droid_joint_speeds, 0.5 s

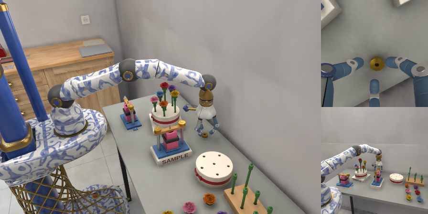R joints 30 64 5 45 -5 71 -46, 620 -302 41, 0 0 -100, 94 33 0, 44, tips 0 -30 146, 26 15 146, -26 15 147. Torso joints 536. Base. Camera 77 -1016 735, 35 77 -53, 90 -44 -5

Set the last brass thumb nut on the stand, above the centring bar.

[-0.01, 0.04, 0.00, -0.04, 0.00, 0.00, -0.01, 0.69, 0.000, 0.000, 0.000, 0.000, 0.000, 0.000, 0.000, 0.000, 0.000, 0.000, 0.000, 0.000, 0.000]
